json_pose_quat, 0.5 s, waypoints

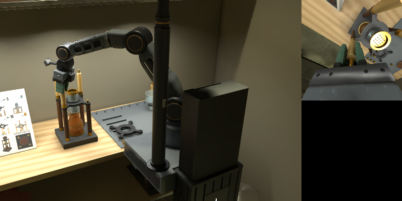R 466 367 307, 18 16 -97, 67 -74 0, 21. Base. Camera -929 735 880, 78 -47 -41, -51 -86 2
{"arm": {"position": [0.466, 0.367, 0.307], "rotation": [0.043, -0.927, -0.356, -0.113], "gripper": 0.021}, "base": [0.000, 0.000, 0.000]}

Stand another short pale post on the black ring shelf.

{"arm": {"position": [0.466, 0.366, 0.307], "gripper": 0.034}}
